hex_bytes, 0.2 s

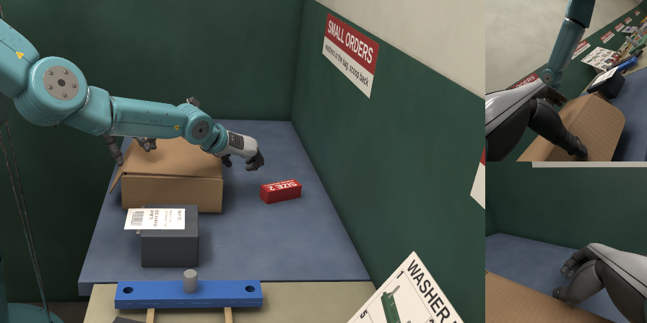R 24 496 1047, 0 80 60, 100 -3 5, 31, tips 15 24 125, 21 69 125, 4 69 125. L -214 462 992, 51 81 -29, -71 59 39, 91, tips 12 5 125, 21 -100 125, 4 -101 125. Base. Camera 561, 3 42 90, 100 -7 0

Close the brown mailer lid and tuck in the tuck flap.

8008008008008008008B98008008008008008008008008008008008008008008003CB811807802800800800800800800800800800
